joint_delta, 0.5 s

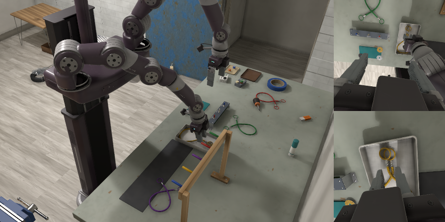R joints -47 90 22 29 0 27 42, 431 208 30, 15 16 -98, 9 -99 -14, 28. L joints 19 31 9 110 0 29 -19, 417 313 316, 0 0 -100, 0 -100 0, 94. Torso joints 902. Camera 947 -806 1103, -45 63 -63, 81 59 1

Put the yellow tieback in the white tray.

R496366585588498461506508 L500499500501500499500500
